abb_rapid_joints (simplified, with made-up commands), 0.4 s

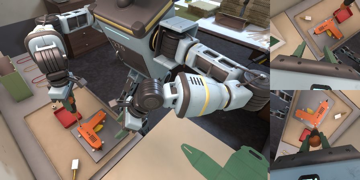R joints 120 -6 -86 66 -87 95 119, 502 101 228, 0 1 -100, 72 70 0, 33. L joints 120 84 -94 131 -91 61 2, 427 304 202, 35 -35 -87, -71 -71 -1, 60. Torso joints 423. Base. Camera 606 555 712, -50 -49 -71, -70 71 1
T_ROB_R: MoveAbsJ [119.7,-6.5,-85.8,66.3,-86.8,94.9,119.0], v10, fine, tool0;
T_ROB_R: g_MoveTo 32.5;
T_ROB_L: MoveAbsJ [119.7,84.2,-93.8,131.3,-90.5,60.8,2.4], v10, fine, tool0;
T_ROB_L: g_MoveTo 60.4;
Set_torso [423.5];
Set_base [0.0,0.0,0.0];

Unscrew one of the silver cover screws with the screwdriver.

T_ROB_R: MoveAbsJ [118.8,-6.4,-85.9,66.2,-87.5,94.6,94.2], v20, fine, tool0;
T_ROB_R: g_MoveTo 0.8;
T_ROB_L: MoveAbsJ [119.7,84.2,-93.8,131.2,-90.5,60.8,2.4], v10, fine, tool0;
Set_base [-0.1,-0.1,0.0];
